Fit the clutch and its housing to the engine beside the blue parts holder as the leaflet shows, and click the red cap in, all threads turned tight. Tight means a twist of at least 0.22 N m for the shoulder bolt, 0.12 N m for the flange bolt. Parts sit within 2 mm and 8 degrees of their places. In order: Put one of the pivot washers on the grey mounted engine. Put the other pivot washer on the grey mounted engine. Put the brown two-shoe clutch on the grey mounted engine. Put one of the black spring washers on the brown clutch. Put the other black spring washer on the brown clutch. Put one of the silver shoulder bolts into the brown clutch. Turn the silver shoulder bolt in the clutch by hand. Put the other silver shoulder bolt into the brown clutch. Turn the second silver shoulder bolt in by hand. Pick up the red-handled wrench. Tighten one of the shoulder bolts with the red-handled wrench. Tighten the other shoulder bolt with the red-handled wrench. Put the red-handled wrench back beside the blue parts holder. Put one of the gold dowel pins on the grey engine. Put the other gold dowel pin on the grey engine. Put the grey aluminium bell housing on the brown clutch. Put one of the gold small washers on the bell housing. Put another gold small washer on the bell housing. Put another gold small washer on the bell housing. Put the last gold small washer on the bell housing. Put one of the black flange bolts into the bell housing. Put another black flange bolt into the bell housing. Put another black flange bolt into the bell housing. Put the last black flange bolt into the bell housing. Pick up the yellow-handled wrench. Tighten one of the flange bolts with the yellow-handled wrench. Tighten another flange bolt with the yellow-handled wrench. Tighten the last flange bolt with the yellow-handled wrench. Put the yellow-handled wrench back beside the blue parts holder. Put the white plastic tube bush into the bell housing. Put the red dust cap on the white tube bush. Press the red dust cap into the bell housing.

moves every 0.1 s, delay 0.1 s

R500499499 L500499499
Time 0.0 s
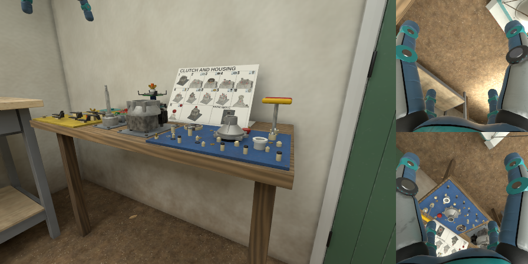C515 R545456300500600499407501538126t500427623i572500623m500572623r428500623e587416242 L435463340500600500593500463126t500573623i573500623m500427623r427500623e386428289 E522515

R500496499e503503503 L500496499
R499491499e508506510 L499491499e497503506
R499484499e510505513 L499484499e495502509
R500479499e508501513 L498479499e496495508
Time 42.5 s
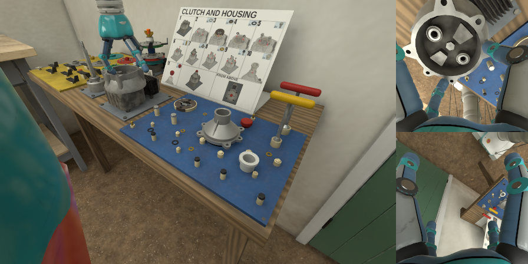C537 R600452233500600499432500573126t500427623i572500623m500572623r428500623e607425166 L449543375500600500561500579076t500546623i596500609m500457623r404500609e401455331 E547537

L516476499500498500500t500499500m500499500
L527477498500498500500
L538483498500497500500m500504501e518502513
L539491498500497500500t500498500
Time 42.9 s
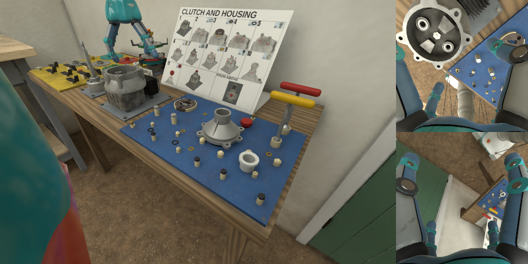C537 R600452233500600499432500573126t500427623i572500623m500572623r428500623e607425166 L458534374500600500559500581084t500548623i596500609m500451623r404500609e403454332 E547537

L533495499500498500500m500501500
L527499498500498500500
L527501498500498499500
L530507498500498499500
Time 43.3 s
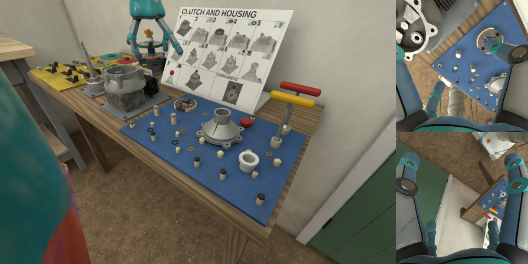C537 R600452233500600499432501573126t500427623i572500623m500572623r428500623e606425166 L472532374500600500556500583081t500547623i596500609m500453623r404500609e411456338 E547537

L535516498500497500500
L534528498500497500500
L528540499500497500500e531519513
L519544499500497500500
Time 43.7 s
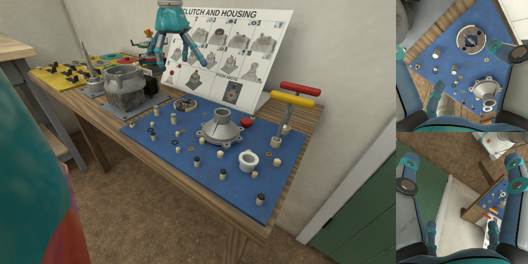C537 R600452233500600499432500573126t500427623i572500623m500572623r428500623e606425166 L486542373500600500553500585081t500547623i596500609m500453623r404500609e422462344 E547537

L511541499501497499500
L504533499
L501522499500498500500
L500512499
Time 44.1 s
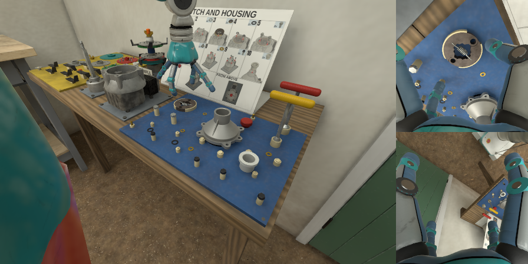C537 R600452233500600499432500573126t500427623i572500623m500572623r428500623e606425166 L491558373500600500549500587081t500547623i596500609m500453623r404500609e431470347 E547537

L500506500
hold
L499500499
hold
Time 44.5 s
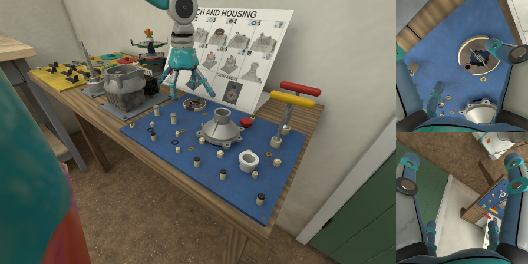C537 R600452233500600499432500573126t500427623i572500623m500572623r428500623e606425166 L491561373500600500548500587081t500547623i596500609m500453623r404500609e432472347 E547537

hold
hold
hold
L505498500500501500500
